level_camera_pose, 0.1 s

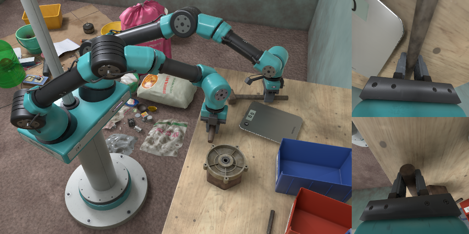R 117 969 790, -2 99 -13, 98 -1 -22, 24. L 371 994 973, -1 99 -17, 5 17 98, 21. Camera 1016, -2 75 66, 100 3 0
R529742448498599487598499478024 L593749493499599483505517598021

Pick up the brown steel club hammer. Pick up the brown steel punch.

R529736448498599487598499479000 L593746495500594466506534594000
